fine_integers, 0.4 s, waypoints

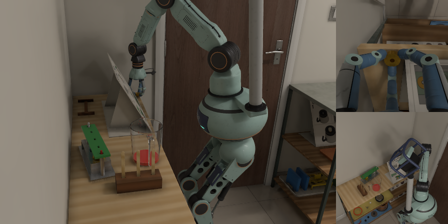R 313 -354 23, 0 0 -100, 48 88 0, 24, tips 0 -20 146, 18 10 146, -18 10 146. Base. Camera 576 1390 697, -22 -89 -41, -97 23 3
31323,-35388,2301,-7742,-30415,58,2431,0,-1959,14610,1781,1018,14575,-1755,1032,14572,0,0,0

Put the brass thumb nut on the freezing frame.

31425,-33426,9443,-7925,-30321,29,918,0,-959,14210,681,418,14075,-654,332,14071,-6,-23,1
